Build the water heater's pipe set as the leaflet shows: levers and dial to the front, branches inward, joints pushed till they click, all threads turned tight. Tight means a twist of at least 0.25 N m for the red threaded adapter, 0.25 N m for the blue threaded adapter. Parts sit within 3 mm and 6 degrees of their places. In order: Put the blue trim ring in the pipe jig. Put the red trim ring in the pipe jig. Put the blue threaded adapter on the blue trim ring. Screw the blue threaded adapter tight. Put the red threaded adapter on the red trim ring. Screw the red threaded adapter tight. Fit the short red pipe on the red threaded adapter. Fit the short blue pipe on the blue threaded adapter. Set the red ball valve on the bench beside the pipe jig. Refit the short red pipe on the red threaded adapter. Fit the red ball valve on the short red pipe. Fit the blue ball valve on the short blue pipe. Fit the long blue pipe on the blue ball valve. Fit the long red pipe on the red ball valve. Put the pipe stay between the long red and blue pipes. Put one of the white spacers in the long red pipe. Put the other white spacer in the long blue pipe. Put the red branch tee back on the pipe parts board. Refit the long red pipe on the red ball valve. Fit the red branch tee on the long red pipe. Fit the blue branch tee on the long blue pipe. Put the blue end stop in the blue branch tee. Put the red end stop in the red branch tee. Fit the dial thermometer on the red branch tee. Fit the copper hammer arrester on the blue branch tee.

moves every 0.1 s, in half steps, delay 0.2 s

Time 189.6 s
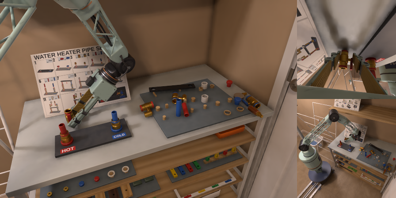C534 R411647437431567473536500407052e437498394

R500500500
hold
hold
R500500500500500500512
hold
hold
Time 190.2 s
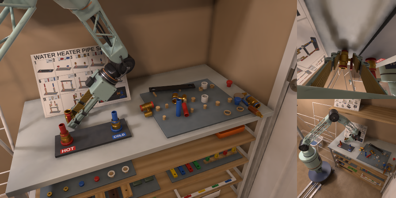C534 R411647437431567473536500407052e436498394

hold
R503498500
R512488505
R526476509
R543460510500506506500
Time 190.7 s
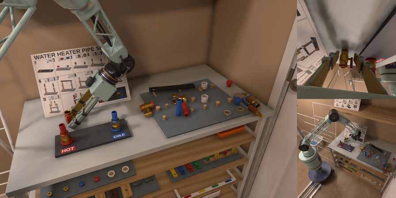C534 R411646437431567473536500407065e437498394

R556448507499514508471
R563442488499522514500
R562440468499528517500
R558448445499532520500
R551456424498532523500
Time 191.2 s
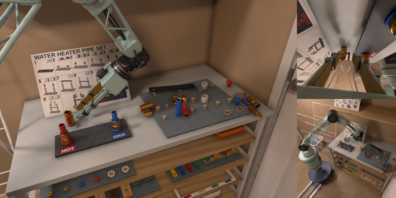C534 R425633436423561483523502403038e448493384

R539466411498532523500
R528476404497532521500
R511484409496528520500
R498494418496524517500
R483506438496516514500
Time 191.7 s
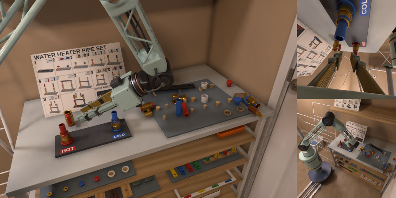C534 R434625412411545510489502401036e465485362

R473512457497508508500
R473514481497502503500
R474510494
R484508500
hold
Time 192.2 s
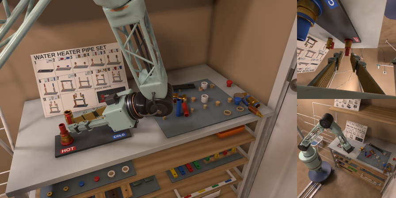C534 R429627404410541517482501402036e469485357

R502500499498498501500
R500500500
R500500500500500500500
R497500500
R489506502
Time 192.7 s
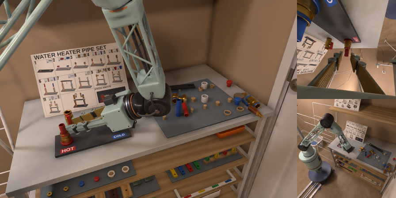C534 R428627404410540516483500402036e469485358

R477512504
R470516505
R468514506
R470512505
R476510502
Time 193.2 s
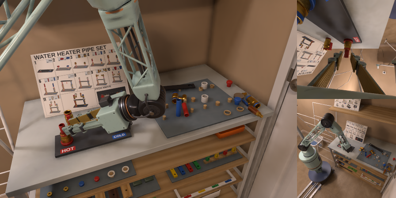C534 R422630405410540516483500401036e467486361

R484508503
R489506502
R493502501
hold
R500500500
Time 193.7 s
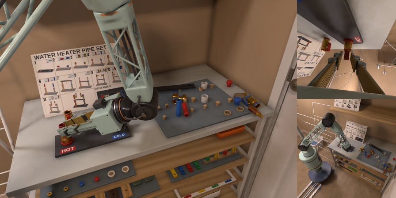C534 R418632406410540516483500402036e465487364

R500500500500500500464
hold
R500500500
hold
hold
hold
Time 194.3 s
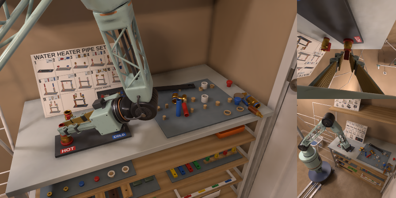C534 R418632406410540516483500401021e465487364

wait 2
R500498500
R500494500500500503500
R501492502
R503490500501500504500
R503488500
R503494500501500504500
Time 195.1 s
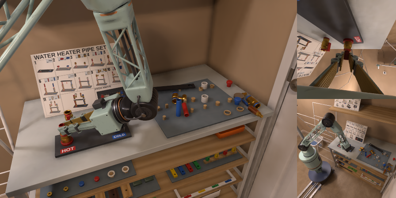C534 R418631406410540516483500401021e465487363

hold
hold
hold
R500486500
R500470500
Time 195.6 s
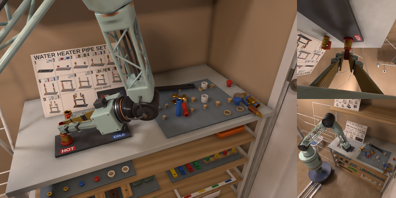C534 R418630406409538516483500401021e466488363

R506458500
R514454504497502497500
R538452510493504485500
R561454513486508472500
R584460518482510458500
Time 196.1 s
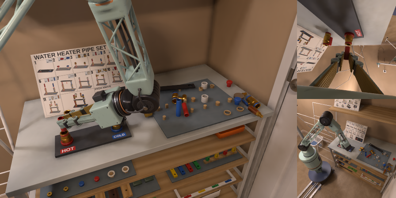C534 R420621406410541516482499402021e460478357

R598470521478512447500
R605480523474514443500
R606488525476514442500
R607498526476514439500
R609506525475514437500
